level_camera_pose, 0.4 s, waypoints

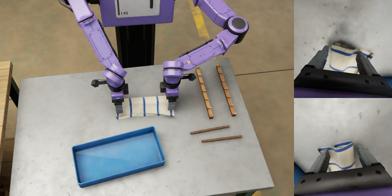R -114 1184 756, 1 100 0, -10 0 100, 76. L 108 1184 772, 0 100 0, 10 0 -100, 76. Base. Camera 1209, 1 84 55, 100 -1 0
R472796439501600500490500600076 L527796443500600500510500400076 B500500500

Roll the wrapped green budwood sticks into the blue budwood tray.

R472798439500600500490500600076 L527799443499600500510500400076
